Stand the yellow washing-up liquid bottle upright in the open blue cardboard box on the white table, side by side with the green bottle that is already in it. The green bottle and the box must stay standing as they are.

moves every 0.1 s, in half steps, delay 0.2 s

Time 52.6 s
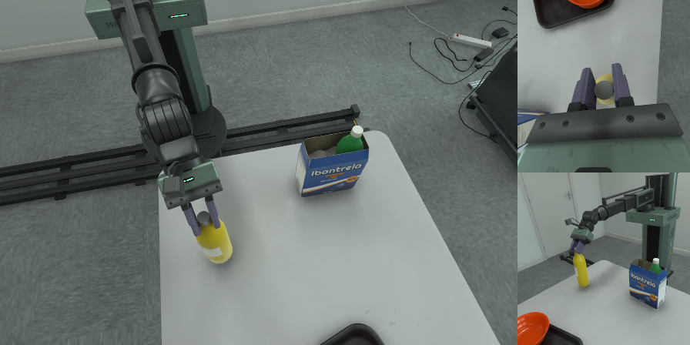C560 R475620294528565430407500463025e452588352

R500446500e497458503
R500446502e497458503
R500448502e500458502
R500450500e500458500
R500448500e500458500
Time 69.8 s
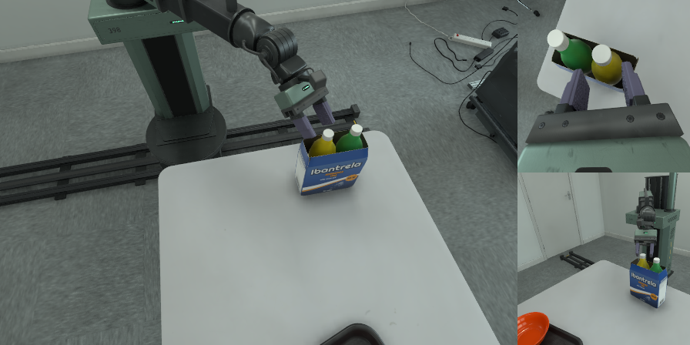C560 R529627355549564441423500436048e486595403

R451496561498498498500
R457498554
R466498544498498500500
R475498531
R483500521
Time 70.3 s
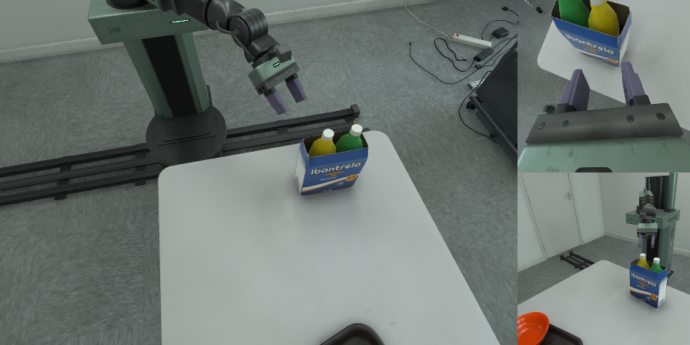C560 R517626370550563440423500436048e474595416

R491500512
hold
hold
hold
hold
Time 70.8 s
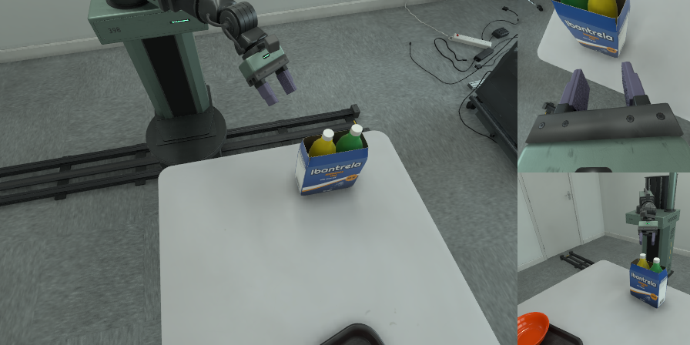C560 R513625375551562440424500435048e469595422

hold
hold
hold
hold
hold
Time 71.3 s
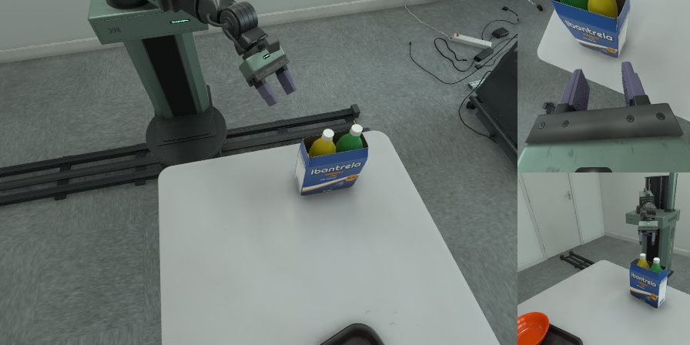C560 R513625375551562440424500435048e470595421

hold
hold
hold
hold
hold
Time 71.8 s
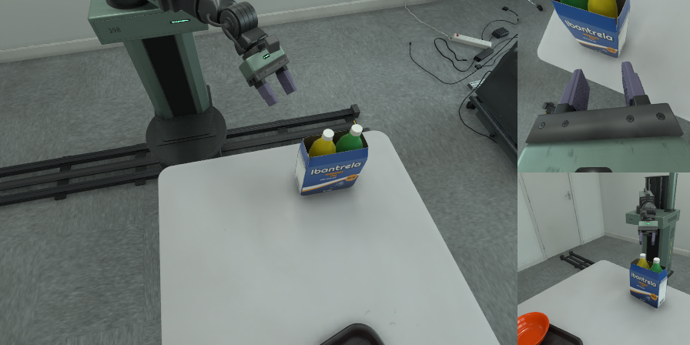C560 R513625375551562440424500435048e470595421

done
